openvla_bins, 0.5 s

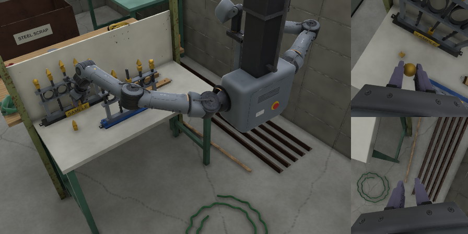R 426 -362 2082, -18 66 73, 42 -62 67, 27. L -521 -79 1727, -34 50 80, 58 -56 59, 29. Base. Camera 1260, -5 -75 -66

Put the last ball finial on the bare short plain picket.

128 128 128 128 128 128 72 157 49 97 131 161 157 1 128 128 128
